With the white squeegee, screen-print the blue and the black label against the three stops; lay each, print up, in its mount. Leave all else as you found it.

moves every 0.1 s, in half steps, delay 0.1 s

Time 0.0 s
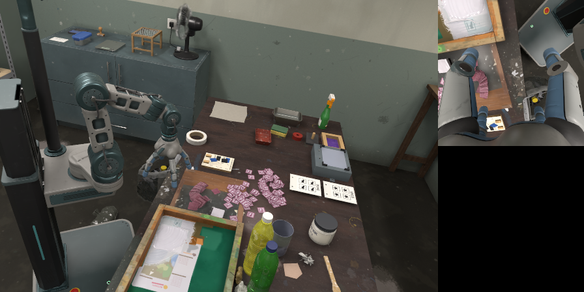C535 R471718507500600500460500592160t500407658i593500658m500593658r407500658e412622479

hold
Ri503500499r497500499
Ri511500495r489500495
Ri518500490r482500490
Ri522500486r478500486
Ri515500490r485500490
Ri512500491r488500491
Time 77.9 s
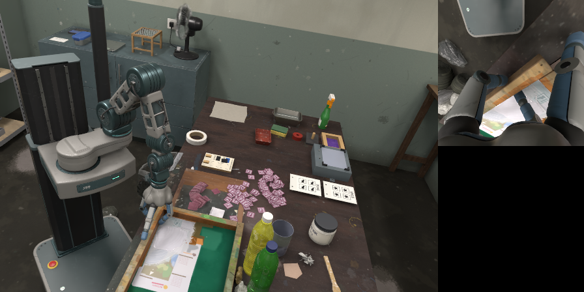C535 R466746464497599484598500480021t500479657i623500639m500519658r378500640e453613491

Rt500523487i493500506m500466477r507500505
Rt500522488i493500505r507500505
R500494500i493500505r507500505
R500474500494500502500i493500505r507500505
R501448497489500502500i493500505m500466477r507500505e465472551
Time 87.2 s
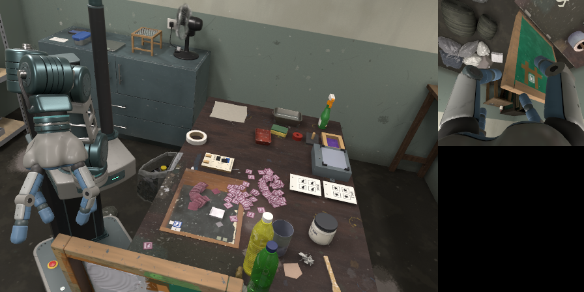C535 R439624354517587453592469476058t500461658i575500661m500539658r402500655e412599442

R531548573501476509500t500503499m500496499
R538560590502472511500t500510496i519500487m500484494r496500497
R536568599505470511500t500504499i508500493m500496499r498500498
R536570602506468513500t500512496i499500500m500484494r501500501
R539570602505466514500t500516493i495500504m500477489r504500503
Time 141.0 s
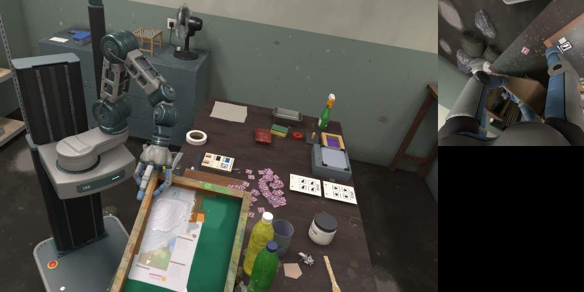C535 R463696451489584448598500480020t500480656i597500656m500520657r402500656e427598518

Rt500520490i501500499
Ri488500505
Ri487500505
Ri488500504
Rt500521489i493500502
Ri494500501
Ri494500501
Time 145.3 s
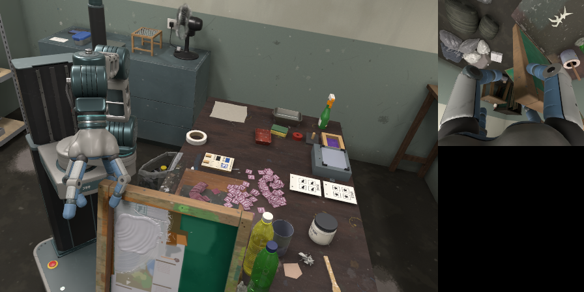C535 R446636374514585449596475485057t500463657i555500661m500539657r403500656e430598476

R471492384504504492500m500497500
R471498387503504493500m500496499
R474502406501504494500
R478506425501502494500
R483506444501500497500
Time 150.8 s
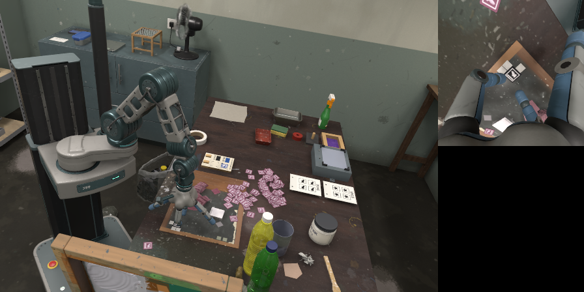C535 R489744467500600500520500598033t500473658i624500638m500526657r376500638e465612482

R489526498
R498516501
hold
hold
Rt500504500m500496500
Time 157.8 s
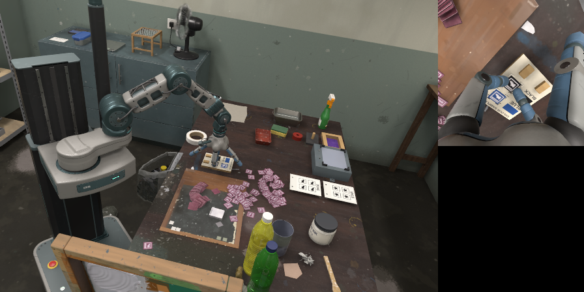C535 R523746565500600500519500598019t500481657i623500639m500519657r376500638e473633543

R500486500
R500466500
R514448510
R538442527e497506507
R551450535
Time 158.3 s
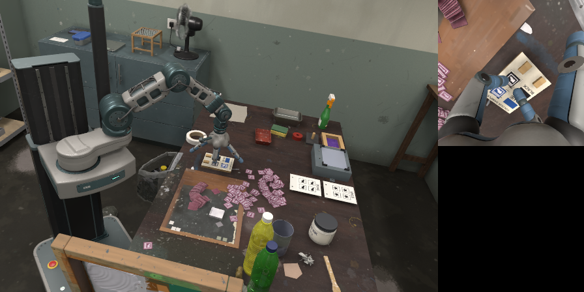C535 R524739566500600500519500598020t500481657i624500638m500519657r376500638e472630543

R544466533500498500500
R528482520
R513492508
hold
hold
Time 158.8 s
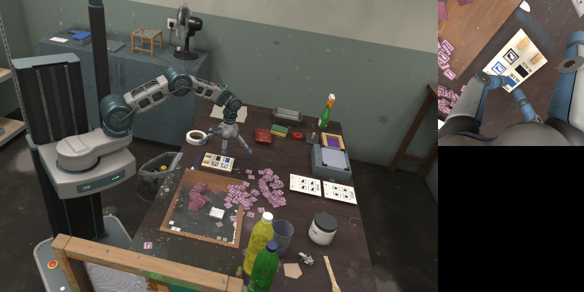C535 R534731572500600500519500598020t500481657i624500638m500519657r376500638e474636545

hold
Rt500490499i489500509m500506499
Ri488500510
Rt500489500i487500510m500506499
Rt500486501i489500507m500507500
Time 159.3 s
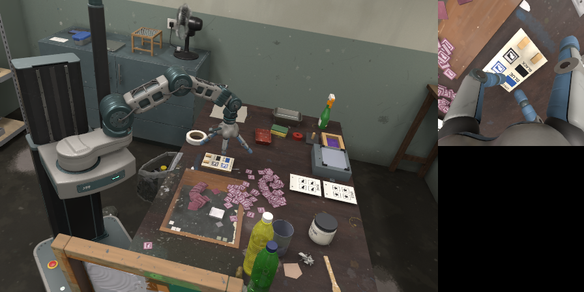C535 R534731572500600500519500598033t500472656i615500646m500524656r376500638e474635545

Rt500488501m500508500
Ri494500504m500509501
Ri493500503m500509501
Rm500510501
hold
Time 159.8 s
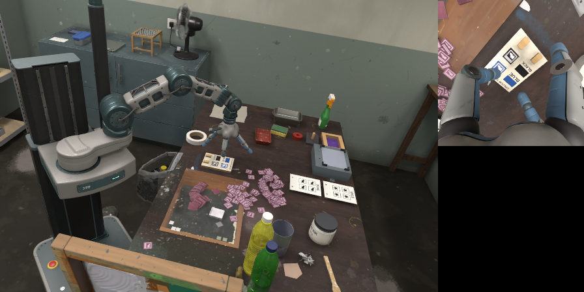C535 R534731572500600500519500598057t500459658i603500653m500535657r376500638e474635545

Ri495500502
Ri494500502
Ri494500502
Ri495500502
R495498489500502500500i495500501
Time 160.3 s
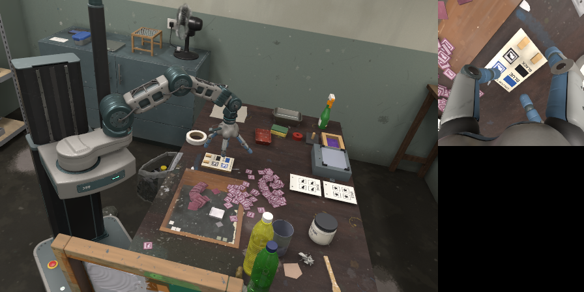C535 R534731572500600500519500598063t500459658i595500655m500541657r376500638e474635545

R486492466499504498500i495500501
R477482435498506497500i496500501
R468476408499510496500i495500501
R461472391497512495500i495500501
R457472384497512495500
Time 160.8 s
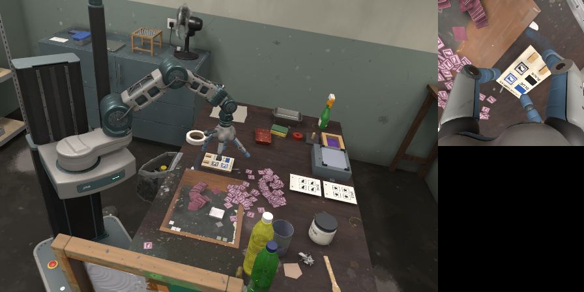C535 R528728557503600499524500597063t500459658i588500657m500541657r376500638e470625539

R455472385495512496500i495500500e455444453
R456472382495514496500i496500500e454452454
R457470384495514496500i496500500e454456454
R456470382495512496500i495500500
R456472382496512498500i495500500
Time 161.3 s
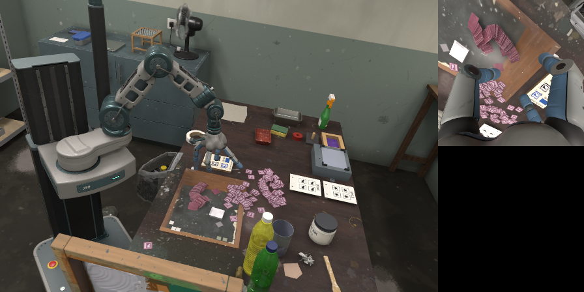C535 R517720526508600495536502593063t500459658i582500658m500541657r376500638e458610526

R457472384498512497500i495500500
R459472385497514495500i496500500
R457472384495514496500i497500500
R457472384495512496500
R458472383497512495500
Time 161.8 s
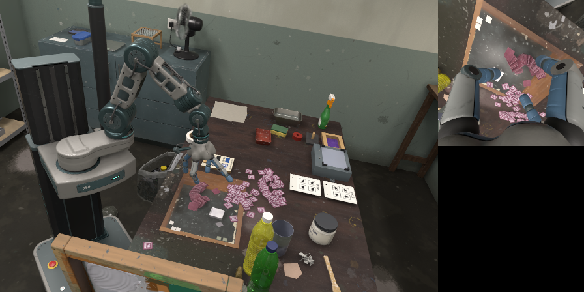C535 R506712495512599491546502589063t500459658i575500658m500541657r376500638e446601513

R458472383497514495500
R458472386495514496500e470492477
R458472386495512496500e475494478
R458470386497512495500e480496475
R458470383497514495500
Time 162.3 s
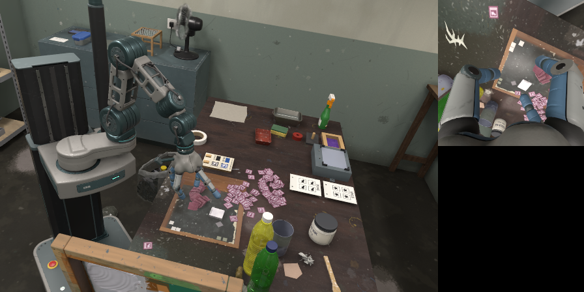C535 R495705465516598487556502583063t500459658i575500658m500541657r376500638e436598505

R457470384497514495500
R456466387497516495500
R455460388495518493500
R455452392494522492500
R454444401493524490500
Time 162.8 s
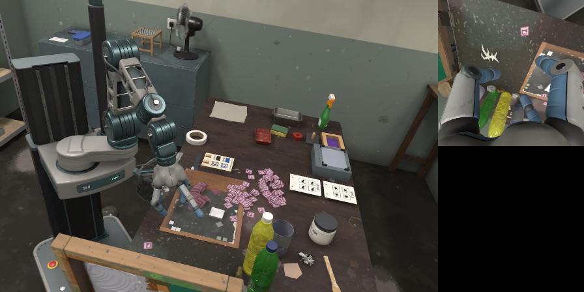C535 R483695434519596481568501574063t500459658i575500658m500541657r376500638e433597497

R453436404492528488500
R452428409491530487500
R451422415491532487500
R453418421491534487500
R453414425491536484500
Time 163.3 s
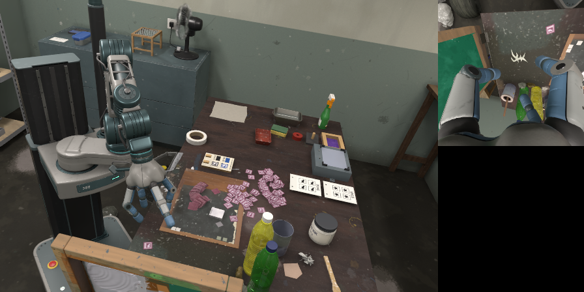C535 R471677410523592469585497553063t500459658i575500658m500541657r376500638e429597494

R453412425491538484500
R452412426491538484500
R453412425490536485500
R452412424489536484500
R453414425489536484500
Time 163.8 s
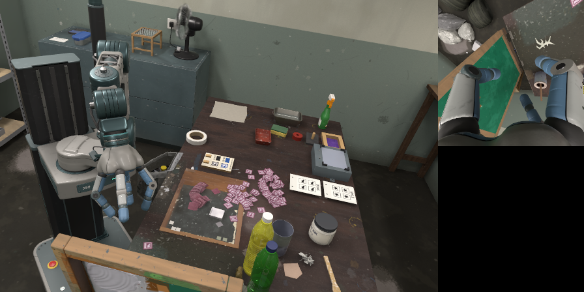C535 R458653389522586453597487522063t500459658i575500658m500541657r376500638e429597491

R453414425491538484500
R455412424491538484500
R456416421491534484500
R455422417493532486500
R459444409499526488500
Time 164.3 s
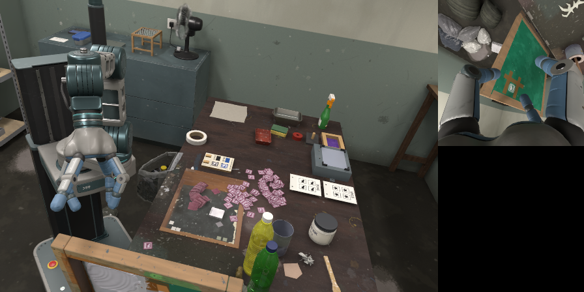C535 R446630369516579441596473491063t500459658i575500658m500541657r376500638e428597478

R470476399510514490500
R478502401515504494500
R483512415515500494500
R487510431514498495500e445522368
R487518446512498496500
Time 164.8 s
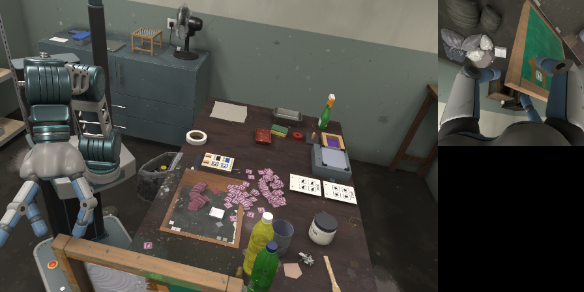C535 R439626346515584447593469478063t500459658i575500658m500541657r376500638e420599446

R488536455511498498500
R497542475508498497500
R504540495
R502530503
hold
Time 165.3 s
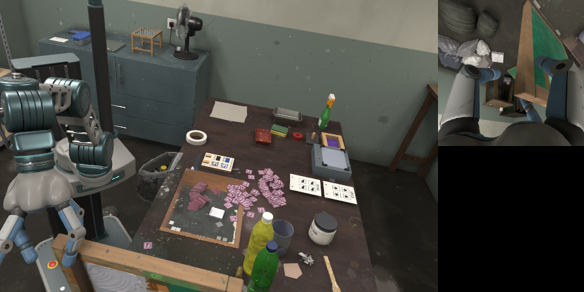C535 R437634338517587454592469477063t500459658i575500658m500541657r376500638e415603431

Rm500499500
hold
Rm500498500
hold
Rm500498500
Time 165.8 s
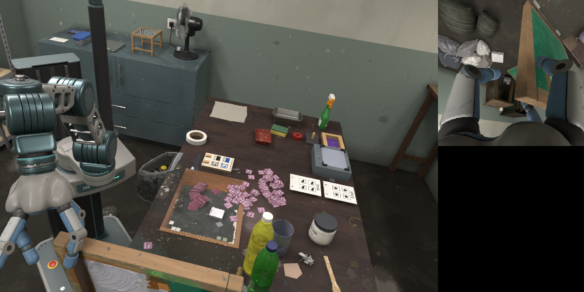C535 R437635338517587454592469477063t500459658i575500658m500541658r376500638e416604432

Re496490512
R501500509498498501500
R505496533497496502500
R515492560495496503500m500500499
R524492591492494506500m500501499
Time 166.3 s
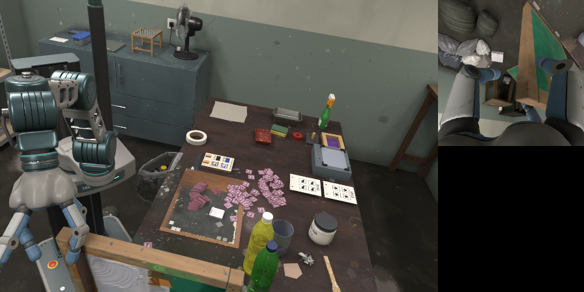C535 R438635342517586453593469478062t500459658i575500658m500540658r376500638e417601437

R527496610493494507500m500503499
R528502619494494509500m500504500
R528508619494494509500
R527516617496494508500m500500501
R527522617498496508500
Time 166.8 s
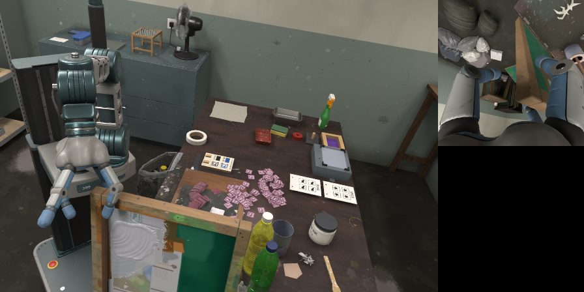C535 R445636371516584448595473486065t500459658i575500658m500543657r376500638e426597471

R527530613500496510500m500498501
R527536610501496512500i496500501
R528542607502498511500i493500501m500499500
R525548604504498512500i490500501
R523556601504500512500i488500501
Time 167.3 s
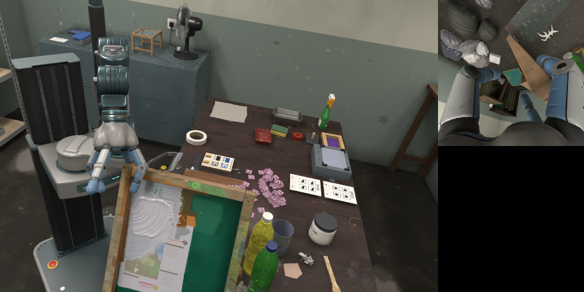C535 R452645401511584448598481490064t500459658i577500657m500541658r376500638e426598501

R524562598504502512500i488500501
R523568593504504512500i491500501
R522574589504506512500i495500501
R522580585504508512500i502500501
R521584580505510511500i508500500
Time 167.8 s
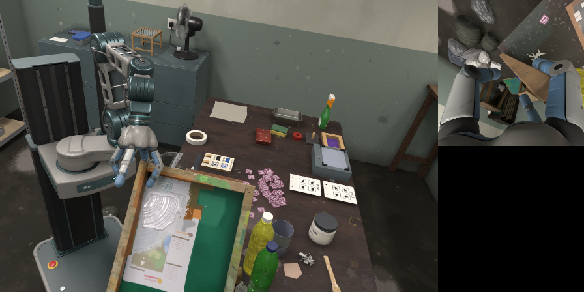C535 R458664426500586449599492487063t500459658i568500658m500541658r376500638e417599515

R519588574507510510500i511500499
R519594570507508507500i512500498
R517598564506506505500i507500498
R518600561504504502500i498500499e545496498
R517604556498502501500i491500501e557500502
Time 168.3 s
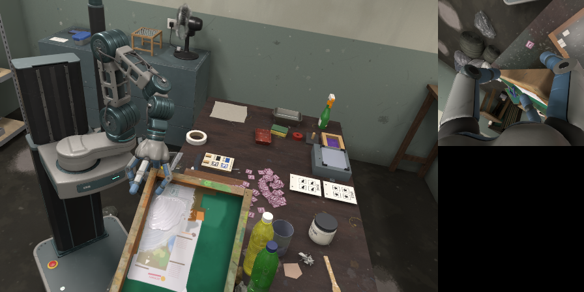C535 R462688445490587452598500480063t500459658i586500655m500541658r376500638e420597514

R515606557488502501500i490500502
R516604555481500504500
R516602555478500503500
R500500500500500500500
hold
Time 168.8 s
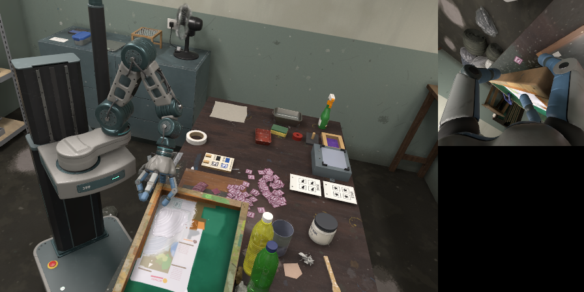C535 R465714460487579440598502480063t500459658i582500656m500541658r376500638e443602516

hold
hold
hold
hold
R499500496
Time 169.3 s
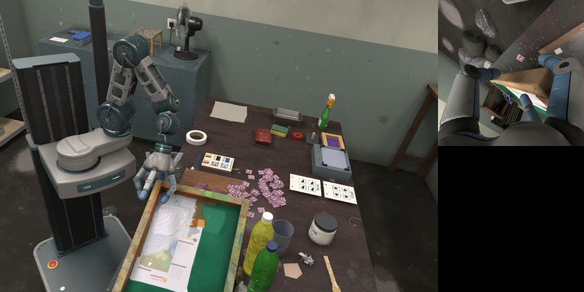C535 R464708456488582444598501480063t500459658i582500656m500541658r376500638e436599515

R503516505497502499500
R507536514492502498500
R510550522488500501500
R511556524487500502500
R500500500500500500500
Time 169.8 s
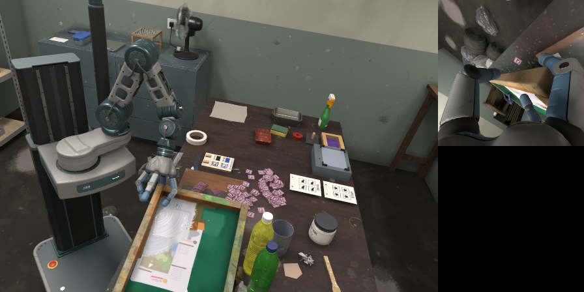C535 R465716460487577438598501480063t500459658i581500656m500541658r376500638e445603516

hold
hold
hold
hold
R499498496
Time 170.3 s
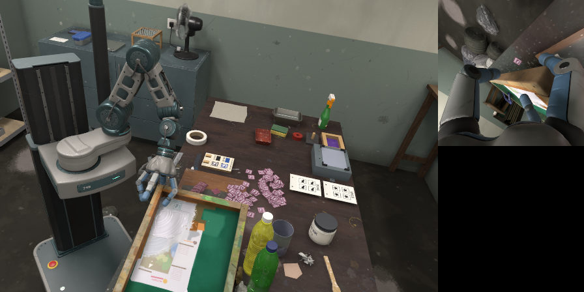C535 R465715460487578438598501480063t500459658i582500656m500541658r376500638e446603517

R502508499500502500500
R502520503497502499500
R505524507494500499500
R505524507494500499500
R500500500500500500500
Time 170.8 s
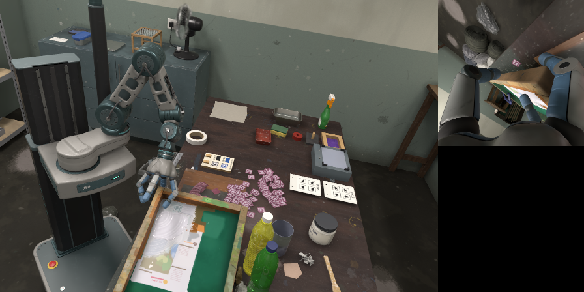C535 R465719462487575435598500480063t500459658i582500656m500541658r376500638e451606518

hold
hold
hold
R499498496
hold
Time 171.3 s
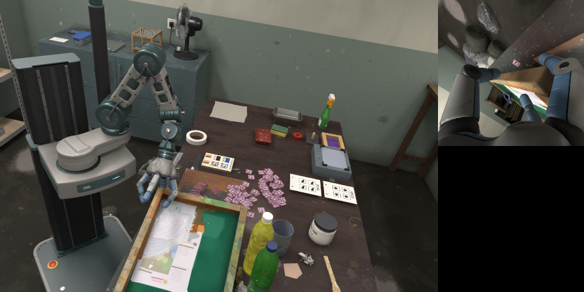C535 R465719462487575435598500480063t500459658i582500656m500541658r376500638e452607519

R499500498500500500500
hold
hold
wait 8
R498496494 B500500502
R499496491 B499500505
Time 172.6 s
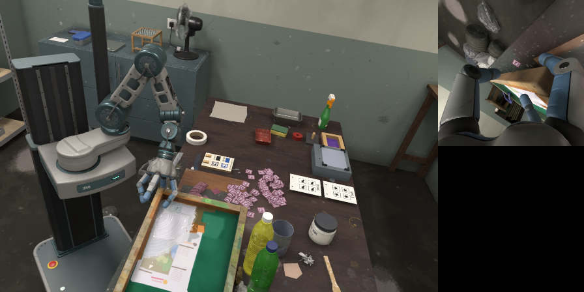C535 R465719462487574435598500480063t500459658i582500656m500541658r376500638e452607519

R499498488502502499500 B498500508
R499498488 B498500511
R500496486503504501500 B498500514
R499496481503504501500 B498500516
R499498477502506499500 B497500518
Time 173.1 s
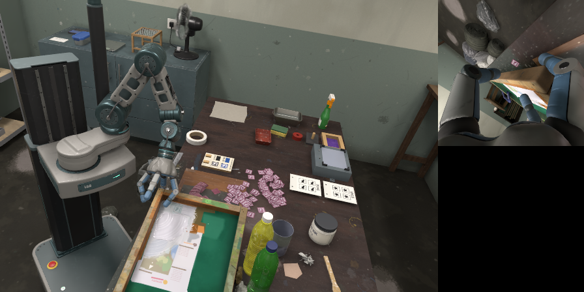C535 R465719463488574434598501482063t500459658i582500656m500541658r376500638e452607521

R496498473502508499500 B496500520
R496496469502508499500 B496500521
R495496467502508499500 B496500521
R495498465502510499500 B496500522
R494498463502510499500 B496500522
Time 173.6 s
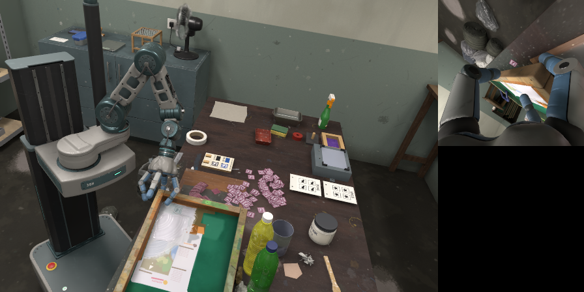C535 R466719465489575434599500484063t500459658i582500656m500541658r376500638e451607523

R494496463502510499500 B497500522
R494496463502510499500 B497500521
R494498463502508499500 B496500519
R492498464500508500500 B496500517
R493496466500510500500 B497500516
